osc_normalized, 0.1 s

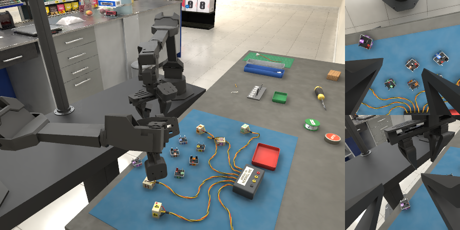R 393 -77 191, -74 53 -42, 56 82 5, 50. L 331 39 125, 14 -4 -99, 28 96 0, 52. Camera 824 -478 575, -54 66 -52, 78 63 0

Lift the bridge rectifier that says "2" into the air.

[0.073, -0.005, -0.005, 0.099, 0.145, -0.087, -0.52, -0.007, -0.131, -0.070, -0.007, -0.016, -0.041, -0.58]
